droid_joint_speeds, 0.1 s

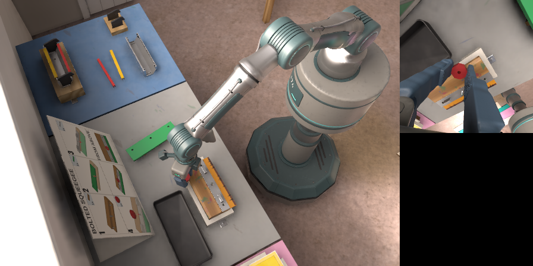R joints -30 58 65 0 57 -119, 638 352 934, -1 0 -100, -52 -85 1, 28. Torso joints 244. Base. Camera 665 822 2111, -7 -46 -88, -99 12 1

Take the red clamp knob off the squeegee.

[0.16, 0.53, -0.84, -0.02, 0.31, 1.70, 1.00, 0.000, 0.000, 0.000, 0.00]
